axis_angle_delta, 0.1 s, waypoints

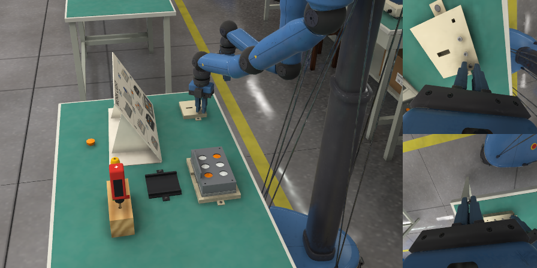R 275 -422 100, -1 0 -100, -16 99 0, 8. L 396 -259 36, 0 0 -100, -94 35 0, 16. Base. Camera 486 1501 1089, -4 -83 -56, -100 5 1

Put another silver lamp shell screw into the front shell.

right position: 0.1 0.1 0.0; rotation: 0.11 -0.51 0.85 1.0; gripper: 0.0
left position: 0.0 0.0 -0.2; rotation: 0.42 -0.63 0.66 0.3
base: 0.0 0.0 0.0
